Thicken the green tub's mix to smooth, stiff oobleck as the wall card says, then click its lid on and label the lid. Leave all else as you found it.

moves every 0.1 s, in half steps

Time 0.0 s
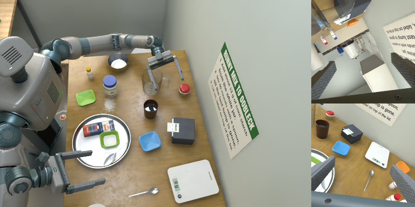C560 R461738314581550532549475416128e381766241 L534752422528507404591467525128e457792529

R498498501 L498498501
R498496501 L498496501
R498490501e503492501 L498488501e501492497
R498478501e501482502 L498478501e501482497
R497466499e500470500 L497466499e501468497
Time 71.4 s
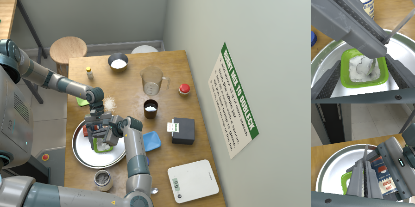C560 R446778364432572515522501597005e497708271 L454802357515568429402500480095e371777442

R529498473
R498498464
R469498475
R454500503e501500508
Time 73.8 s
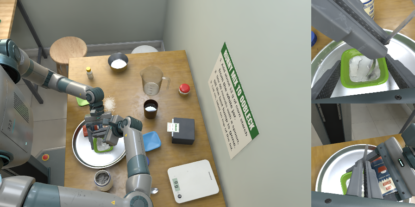C560 R446777364432572515522501597005e497708271 L454802357515568429402500480095e371777442

R533498469e501486472
R498498460e498492464
R465498473e498500476
R450500503e499508508
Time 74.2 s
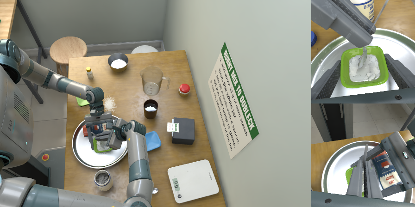C560 R448777359432572516523500597005e497707267 L454802357515569429402500480095e371777443

R465500528e501508534
R500498538
R531498527
R546498495
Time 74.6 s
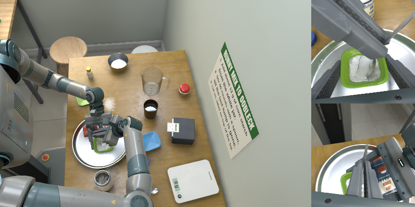C560 R446778364432572515522501597005e497708272 L454802357515568429402500480095e371777442

R533498469
R498498458
R465498471
R448500503
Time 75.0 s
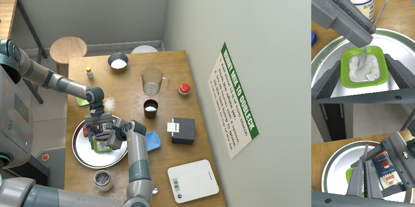C560 R448777359432572516523500597005e497708266 L454802357515569429402500480095e371777443

R463500530
R500498540e504500544
R533498527
R550498495
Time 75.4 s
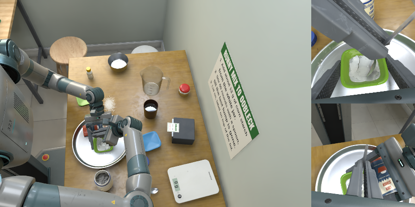C560 R446778364432572515522501598005e497708272 L454802357515568429402500480095e371777442

R535498470
R498498464
R471498473
R468498485
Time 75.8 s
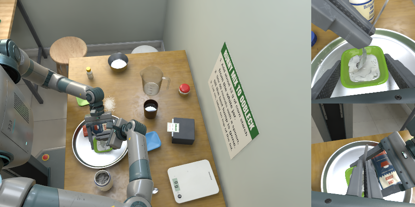C560 R449778359432572516523500597005e497708267 L454802357515569429402500479095e371777442

hold
hold
hold
hold
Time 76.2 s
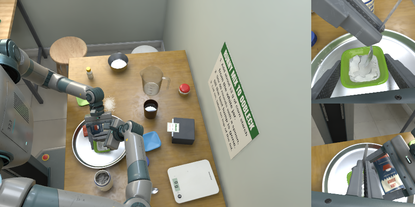C560 R447777359432572515522500597005e497708266 L454802357515568429402500479095e371777442

R481500514
R471500527
R490500537
R523498532
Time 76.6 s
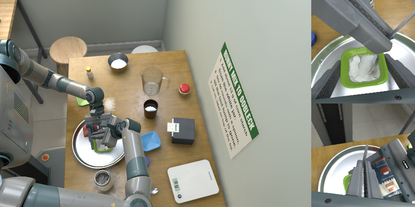C560 R444778362432572515522501598005e497709270 L454802357515568429402500479095e371777442

R549498503e502492502
R546498473
R510498457
R472498463
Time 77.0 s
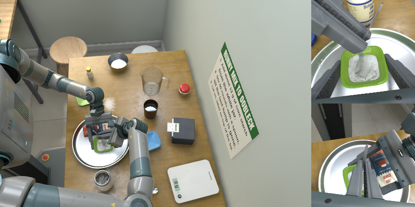C560 R451778361432572516523500597005e497707268 L454802357515568429402500480095e371777442

R447498493
R452498525
R486498542
R526498536
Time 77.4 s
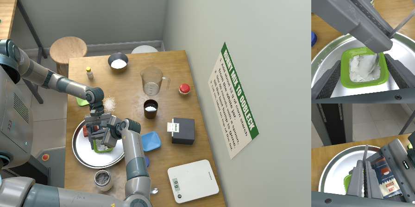C560 R444778362432572515522501598005e497708270 L454802357515568429402500479095e371777442

R549498503
R546498473e501488474
R510500457
R472500461
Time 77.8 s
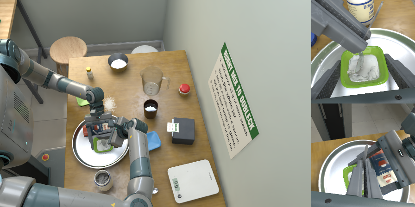C560 R451778361432572516523500597005e497707268 L454802357515568429402500480095e371777443

R447498493
R450498525
R486498542
R526500538
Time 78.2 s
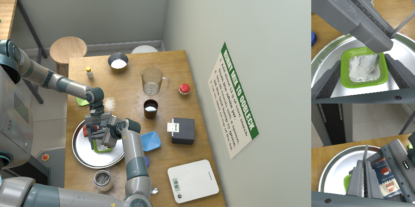C560 R444778362432572515522501598005e497708270 L454802357515568429402500479095e371777442

R551498505
R548498473
R510498455
R470498461
